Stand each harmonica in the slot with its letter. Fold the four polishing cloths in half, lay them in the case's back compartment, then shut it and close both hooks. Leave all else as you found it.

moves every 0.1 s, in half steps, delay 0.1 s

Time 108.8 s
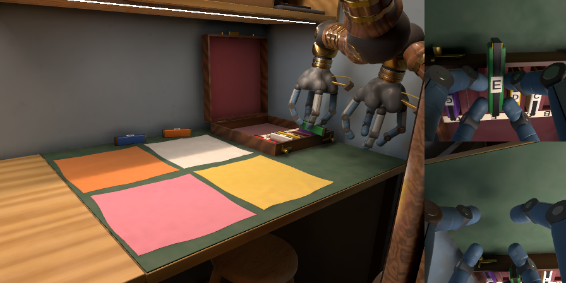C516 R615562489493596528405485529060t500460679i540500679m500540679r461500679e650546385 L583560526490599502487500401031t500526676i524500675m500476675r476501675e579493421

hold
hold
L498498498i495507498r506493497
L496500499498498500500
L493500503498498498500
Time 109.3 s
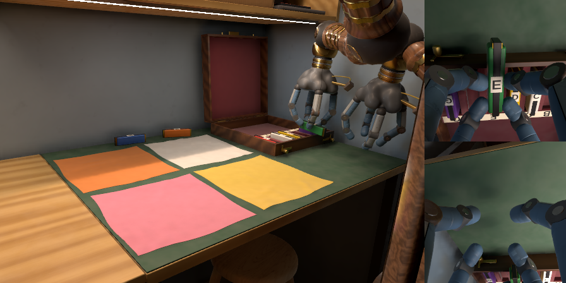C516 R614562489493596528405485529060t500460679i540500679m500540679r461500679e650546385 L583561526490599502487500401031t500526676i524500675m501476675r476500675e579493421

L491500505498500498500
L493500505498500498500
L493500505498500498500
L493500505496498497500
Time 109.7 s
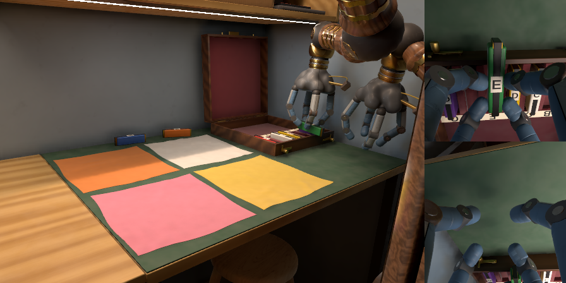C516 R614562489493596528405485529060t500460679i540500679m500540679r461500679e650546385 L581561527491600500488499401031t500526676i524500676m501475675r476500675e577492423

L491500507
L491500507498500498500
L491502505499500496500
L493500505499498496500
